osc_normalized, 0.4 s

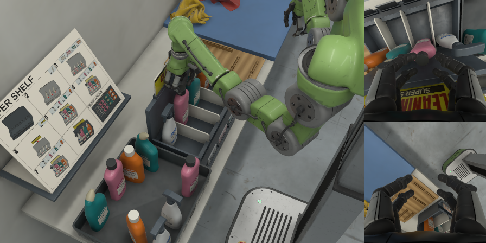R 251 -538 211, 0 0 -100, -70 71 0, 50, tips 19 -33 146, 18 33 147, -18 33 147, -18 -33 146. L 535 -21 238, 0 0 -100, 26 97 0, 35, tips 19 27 146, 18 -24 146, -18 -24 146, -18 24 146. Base. Camera 106 874 1311, 26 -55 -79, -90 -43 0

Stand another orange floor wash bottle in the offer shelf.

[-0.002, 0.000, 0.001, 0.000, 0.000, 0.000, 0.21, 0.000, 0.000, 0.000, 0.000, 0.000, 0.000, 0.000, 0.000, 0.000, 0.000, 0.000, 0.000, -0.170, 0.527, 0.255, -0.003, -0.004, -0.515, 0.05, 0.003, 0.004, 0.006, 0.000, -0.017, 0.007, 0.000, -0.009, 0.005, 0.000, 0.026, 0.007, 0.000, 0.000, 0.000]
